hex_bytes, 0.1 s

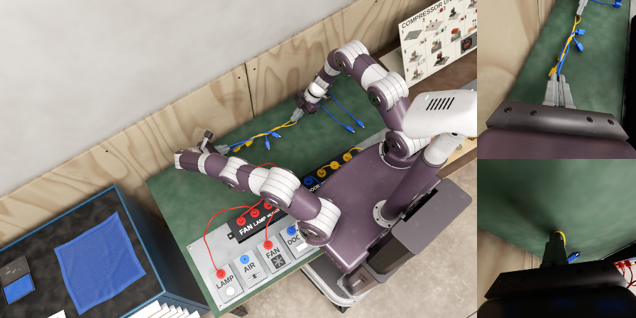R 58 1537 832, -51 82 -27, 47 0 -88, 0. L -223 1458 668, 54 70 46, 66 -1 -75, 3. Base. Camera 1554, -11 91 39, 99 12 0

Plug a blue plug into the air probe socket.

800800800800800800F8E7787CC75883D8247B2F45800800800
